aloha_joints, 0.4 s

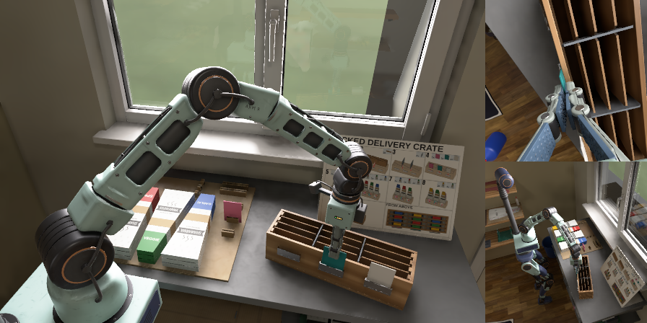R joints 39 48 -26 83 24 54 34, 353 -477 132, 0 0 -100, 97 -26 0, 2. Torso joints 382. Base. Camera -342 -384 846, 82 18 -55, 21 -98 -1
[0.687, 0.846, -0.450, 1.448, 0.414, 0.944, 0.585, 0.01, 0.382, 0.000, 0.000, 0.000]

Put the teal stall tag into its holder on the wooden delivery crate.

[0.687, 0.846, -0.451, 1.448, 0.414, 0.945, 0.586, 0.12, 0.382, 0.000, 0.000, 0.000]
